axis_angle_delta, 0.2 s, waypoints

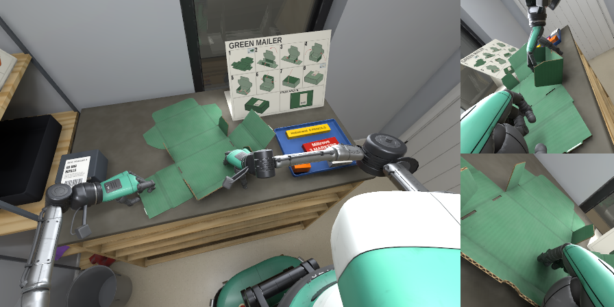R 489 24 18, -2 -1 -100, 98 20 -2, 96, tips 16 -12 123, 21 104 125, 4 106 126, -12 107 121, -28 103 103. L 514 327 38, 5 -31 -95, -16 94 -31, 20, tips 17 -23 106, 17 -71 108, 6 -44 74, -10 -40 66, -22 -39 60. Base. Camera 175 176 679, 51 -21 -84, -38 -93 1

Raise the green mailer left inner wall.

right position: -0.2 -0.1 -0.8; rotation: -0.19 0.98 0.01 2.1; thumb: -0.1 -0.1 0.0; index: 0.1 0.1 0.0; middle: 0.0 -0.4 0.2; ring: 0.0 0.0 0.0; little: 0.0 0.1 -0.1
left position: 0.1 0.5 -3.3; rotation: 0.98 0.18 0.00 3.3; thumb: 0.0 0.0 0.1; index: 0.0 0.0 0.0; middle: 0.0 0.0 0.0; ring: 0.0 0.0 0.0; little: 0.0 0.0 0.0
base: 0.0 0.0 0.0
